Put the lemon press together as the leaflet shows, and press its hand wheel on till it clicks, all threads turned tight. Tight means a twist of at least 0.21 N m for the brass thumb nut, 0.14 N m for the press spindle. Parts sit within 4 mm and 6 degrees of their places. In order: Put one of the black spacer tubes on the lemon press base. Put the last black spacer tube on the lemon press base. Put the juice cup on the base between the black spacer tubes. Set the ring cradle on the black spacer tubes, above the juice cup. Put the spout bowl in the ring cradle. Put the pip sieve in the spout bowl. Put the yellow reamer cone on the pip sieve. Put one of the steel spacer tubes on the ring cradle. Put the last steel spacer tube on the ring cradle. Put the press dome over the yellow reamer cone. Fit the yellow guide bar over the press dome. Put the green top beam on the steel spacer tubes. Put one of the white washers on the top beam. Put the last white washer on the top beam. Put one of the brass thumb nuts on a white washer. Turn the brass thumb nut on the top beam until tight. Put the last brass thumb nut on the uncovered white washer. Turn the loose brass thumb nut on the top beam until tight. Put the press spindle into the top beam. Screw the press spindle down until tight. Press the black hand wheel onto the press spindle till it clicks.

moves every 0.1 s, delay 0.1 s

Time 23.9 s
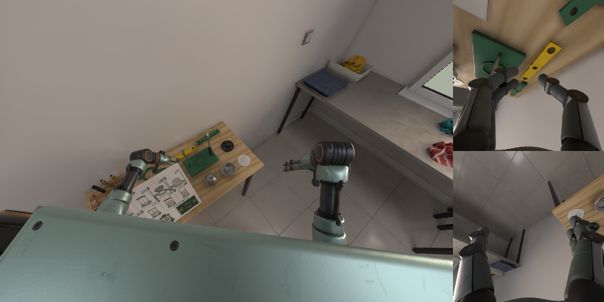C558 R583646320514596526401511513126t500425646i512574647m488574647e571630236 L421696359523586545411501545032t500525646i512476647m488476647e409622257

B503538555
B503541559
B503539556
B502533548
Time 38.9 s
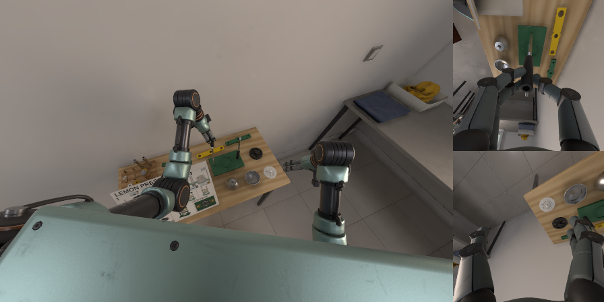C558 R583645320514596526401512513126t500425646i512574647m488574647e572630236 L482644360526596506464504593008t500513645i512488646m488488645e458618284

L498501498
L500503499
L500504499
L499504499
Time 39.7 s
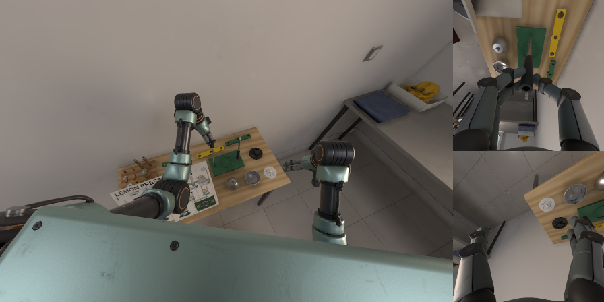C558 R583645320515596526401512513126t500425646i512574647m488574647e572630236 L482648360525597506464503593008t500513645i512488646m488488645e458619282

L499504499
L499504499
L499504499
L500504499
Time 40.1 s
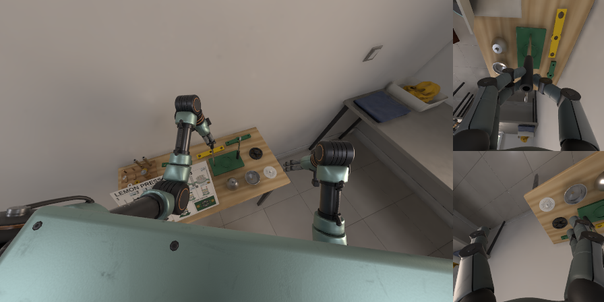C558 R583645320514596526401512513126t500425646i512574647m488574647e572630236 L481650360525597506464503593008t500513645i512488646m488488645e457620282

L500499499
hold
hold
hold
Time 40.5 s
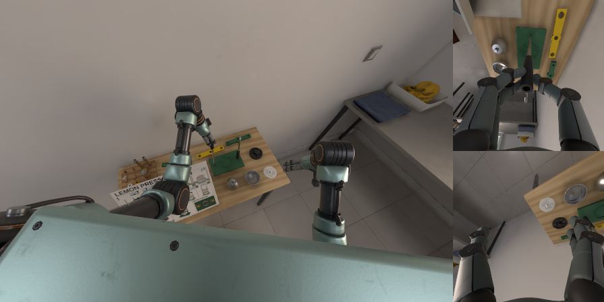C558 R583645320515596526401512513126t500425646i512574647m488574647e572630236 L481650360525597506464503593008t500513645i512488646m488488645e457620282

hold
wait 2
L499499498
L499500497
hold
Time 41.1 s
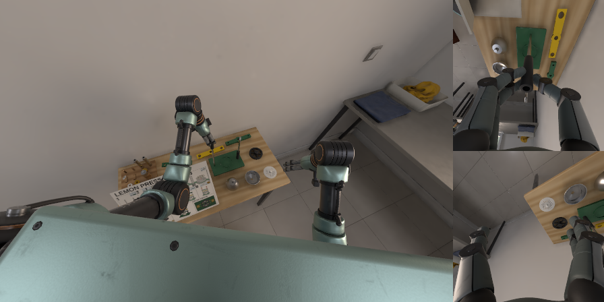C558 R583645320514596526401512513126t500425646i512574647m488574647e572630236 L481650360525597506464503593008t500513645i512488646m488488645e457620282

L500501498
L501501499
L502501500
L501499501
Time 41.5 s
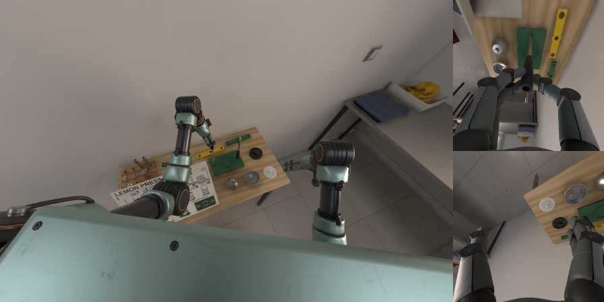C558 R583645320514596526401512513126t500425646i512574647m488574647e572630236 L482650360525597506464503593008t500513645i512488646m488488645e457620281

L499499502
L497500501
L497500500
L497500498m500508497
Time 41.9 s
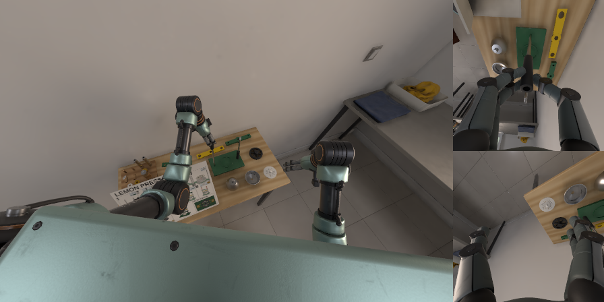C558 R583645320514596526401512513126t500425646i512574647m488574647e572630236 L481651360525597506464503593008t500513645i512487646m488488645e457619282

L498501496
L500501496
L502500496
L503500498
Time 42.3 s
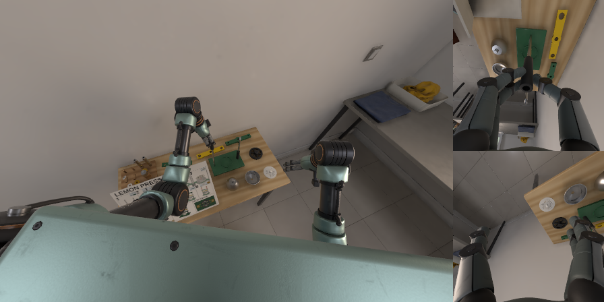C558 R583645320514596526401512513126t500425646i512574647m488574647e572630236 L481651360525597506464503593008t500513645i512488646m488488645e457620281

L503500500
L501500500
L498500500
hold
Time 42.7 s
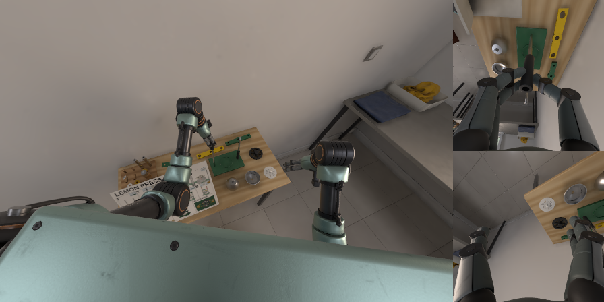C558 R583645320515596526401512513126t500425646i512574647m488574647e572630236 L482652360525597506464503593008t500513645i512488646m488488646e458620281

L499500500
hold
L499499499
hold
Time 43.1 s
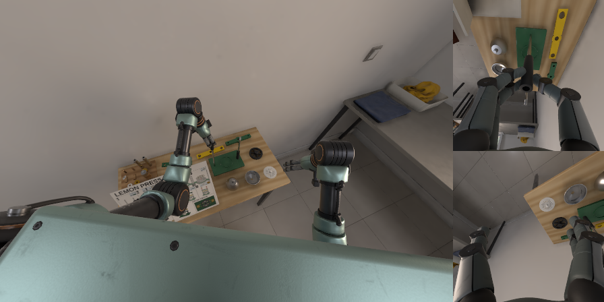C558 R583645320514596526401512513126t500425646i512574647m488574647e572630236 L482652360525597506464503593008t500513645i512488646m488488646e457620281

L500511499t500486494i500513495m500510496
L500529499
L499541499
L499543499
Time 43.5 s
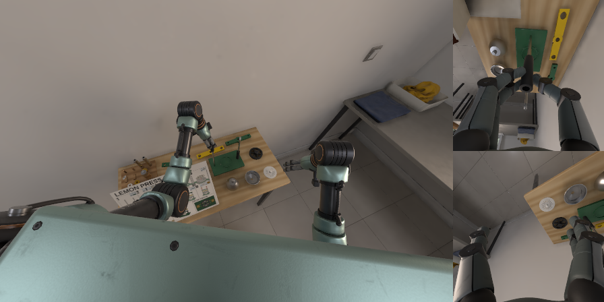C558 R583645320514596526401512513126t500425646i512574647m488574647e572630236 L482658360525597506464503593008t500513645i512487647m488488646e457621280

L500544498
L500543499500500500500
L500544499
L499543499
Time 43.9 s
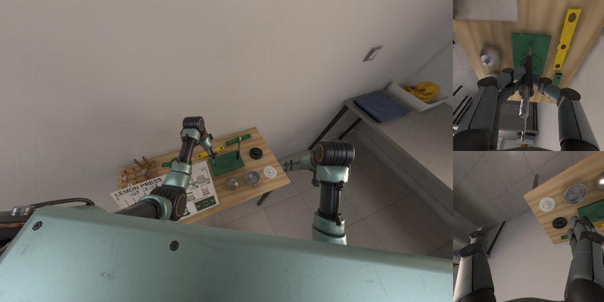C558 R583645320515596526401512513126t500425646i512574647m488574647e572630236 L482678360525597505464504593008t500513645i512487647m488488646e455622278

L499541499
L500539498
L500530498500500500500
L500518499
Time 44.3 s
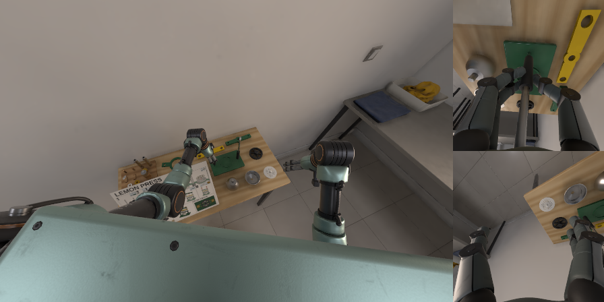C558 R583645320515596526401512513126t500425646i512574647m488574647e572630236 L481697360525597505464504593008t500513645i512487647m488488646e454621281

L500507499
hold
L500500498
hold
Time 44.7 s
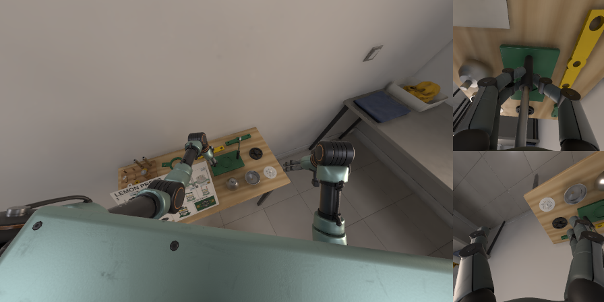C558 R583645320515596526401512513126t500425646i512574647m488574647e572630236 L481702360526597505464505593008t500513645i512488647m488488646e453620282

Li500512495m500509496
Lt500493497i500506498m500504498
L499499499t500501500i500499500m500499500
L493497497t500502500i500498500m500498500
L485494496t500503500i500497500m500498500
L481493495t500503500i500496500m500498500
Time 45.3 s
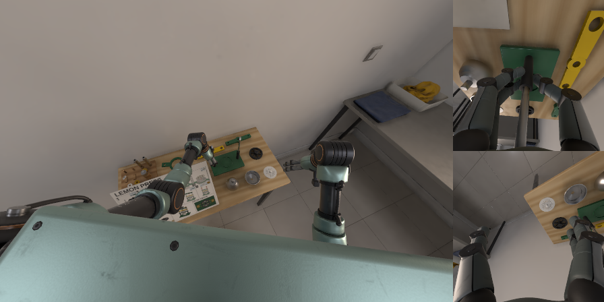C558 R583645320514596526401512513126t500425646i512574647m488574647e572630236 L480702360526597505464505593012t500515645i512486647m488486646e453620282

L482492497t500508500i500490500m500494499
L487495498t500508500m500493499
Lm500494500
hold
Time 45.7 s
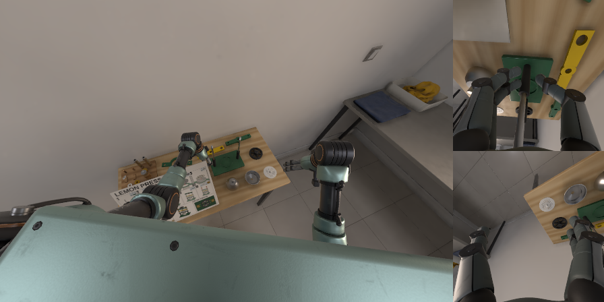C558 R583645320515596526401512513126t500425646i512574647m488574647e572630236 L474700358525597505464504593026t500522645i512479647m488479646e449622279

hold
L497497498t500502501i500499500m500498501
L481490495500498500500t500510501i500491500m500490501
L463484491500497501500t500518500i500482500m500482500
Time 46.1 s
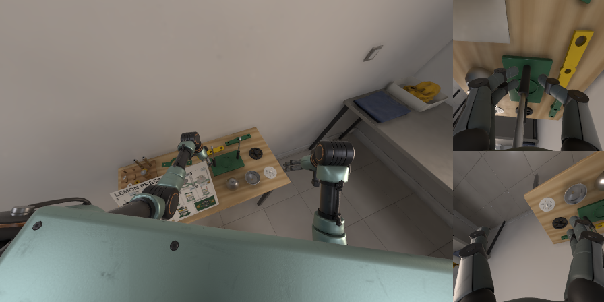C558 R583645320514596526401511513126t500425646i512574647m488574647e571630236 L473699358525597505464504593031t500525645i512476647m488476646e448622278

L453484487500497501500t500525500i500476500m500476500
L450487485499496502500t500524500i500476500m500476500
L449490484499496502500t500516500
L450493484499496502500
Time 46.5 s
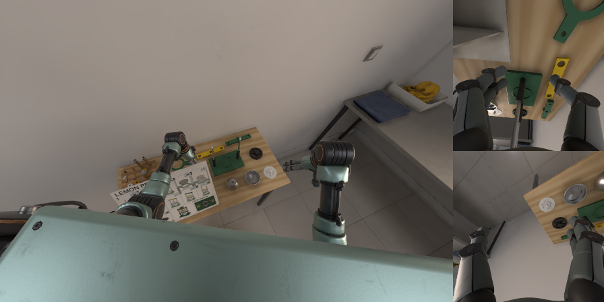C558 R583645320514596526401511513126t500425646i512574647m488574647e572630236 L455693353523597506459504591078t500548646i512453647m488453647e436625271

L450495483499495502500
L449497482499494503500
L450499481499494503500
L450499480499494503500
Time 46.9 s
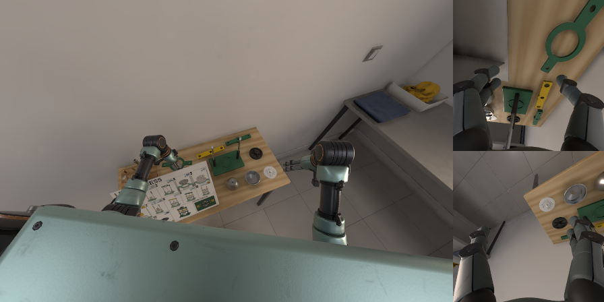C558 R583645320514596526401511513126t500425646i512574647m488574647e572630236 L432691346519598506452503588094t500556646i512445647m488445647e419624263

L451500480499494503500
L452501479499494503500
L452501478499494503500
L451500477499494503500
